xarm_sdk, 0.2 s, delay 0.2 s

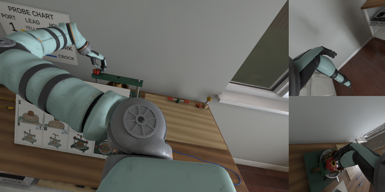R 321 -660 1007, 0 0 -100, -84 -54 0, 0, tips 12 53 94, 19 50 105, 3 47 105. L 392 395 1074, 0 0 -100, -100 0 0, 81, tips 13 10 103, 18 -89 104, 3 -89 105. Base. Head -85 38. Camera 81 -89 1343, -3 -78 -62, -98 -9 16
right.set_servo_cartesian([321.2, -659.9, 1007.1, 179.8, 0.1, -57.5])
right.set_gripper_position(0)
right.move_thumb(11.9, 53.1, 93.8)
right.move_index(18.6, 49.7, 105.4)
right.move_middle(2.7, 47.4, 105.0)
left.set_servo_cartesian([392.2, 394.6, 1074.3, 180.0, 0.0, -90.0])
left.set_gripper_position(850)
left.move_thumb(12.7, 10.3, 103.3)
left.move_index(17.8, -89.0, 104.3)
left.move_middle(3.5, -89.5, 105.3)
base.move(0.0, 0.0, 0.0)
head.move(-85.0, 38.0)

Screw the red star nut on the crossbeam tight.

right.set_servo_cartesian([330.9, -655.8, 1018.4, 179.8, 0.1, -57.0])
right.set_gripper_position(575)
right.move_thumb(14.6, -4.3, 103.0)
right.move_index(17.7, 67.7, 105.2)
right.move_middle(2.7, 66.7, 105.3)
left.set_servo_cartesian([396.6, 397.5, 1071.6, 179.7, -0.1, -90.0])
base.move(0.1, -0.1, 0.1)
head.move(-84.9, 38.0)
